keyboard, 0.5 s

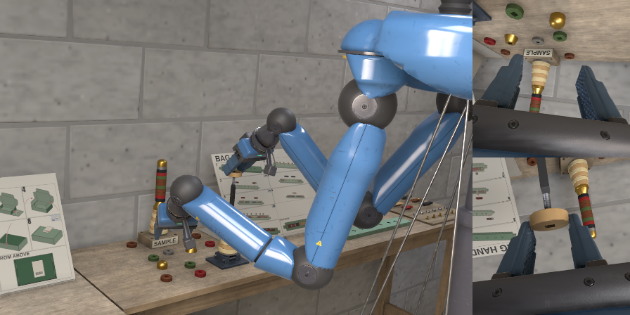R 21 345 1543, -48 69 53, -74 0 -67, 40. L -129 493 1389, -19 69 69, -96 0 -26, 63. Base. Camera 622, 2 20 98, 100 -8 0

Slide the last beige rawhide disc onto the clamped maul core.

R> a1 f34 x5
